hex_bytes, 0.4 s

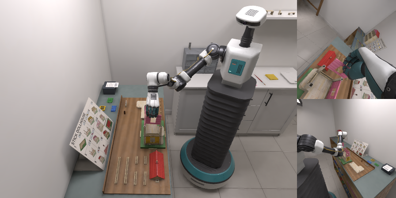R 37 810 838, -7 99 -13, 6 -13 -99, 0, tips 16 44 121, 22 59 124, 4 58 122, -12 67 122, -27 69 110. Base. Camera 1119, 0 63 77, 100 0 0

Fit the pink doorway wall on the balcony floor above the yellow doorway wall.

8017FE8367EC7FE7EFFFF8008008008008008008008008008008008008008008008038047FF
